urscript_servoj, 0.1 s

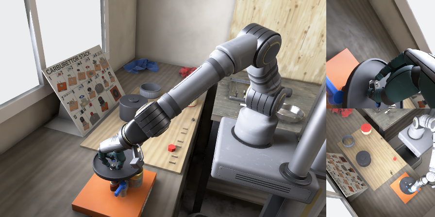R joints -64 36 -15 90 -38 44 73, 441 344 966, 1 -17 -98, 100 4 0, 9, tips 12 24 104, 13 55 105, 6 36 62. Torso joints 586. Base. Camera 209 779 1430, 21 -84 -49, -95 -29 9
servoj([-1.1131, 0.6218, -0.2560, 1.5686, -0.6668, 0.7629, 1.2754])
rq_move(226)
set_thumb([0.012, 0.024, 0.104])
set_index([0.013, 0.055, 0.105])
set_middle([0.006, 0.036, 0.062])
set_torso([0.586])
set_base([0.000, 0.000, 0.0000])

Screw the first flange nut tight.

servoj([-1.0687, 0.5492, -0.2256, 1.6777, -0.7196, 0.5864, 1.1216])
rq_move(223)
set_thumb([0.013, 0.023, 0.104])
